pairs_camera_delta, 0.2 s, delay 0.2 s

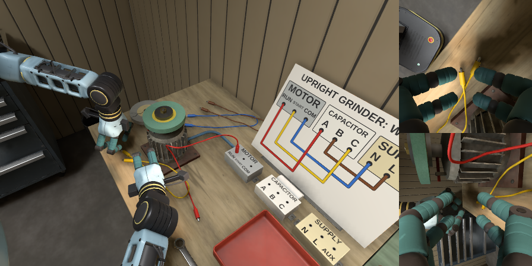R -142 77 678, -25 -41 88, 19 87 46, 32, tips 19 -24 131, 19 24 131, -19 24 131, -19 -24 131. L -261 38 783, -11 67 74, 28 -69 67, 18, tips 19 17 108, 19 -17 108, -19 -17 108, -19 17 108. Base. Camera 1453, -2 -70 -72

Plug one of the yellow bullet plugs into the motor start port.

R: position x=+0 y=+0 z=+0 grip=+1 index index_x=+0 index_y=+0 index_z=+0 ring ring_x=+0 ring_y=+0 ring_z=+0 | L: position x=-9 y=+9 z=+54 rotation rx=+1.0 ry=+15.3 rz=+15.6 grip=+2 thumb thumb_x=+0 thumb_y=+1 thumb_z=+1 index index_x=+0 index_y=-1 index_z=+1 middle middle_x=+0 middle_y=-1 middle_z=+1 ring ring_x=+0 ring_y=+1 ring_z=+1 | base forward=+0 left=+0 turn_left=+0.0
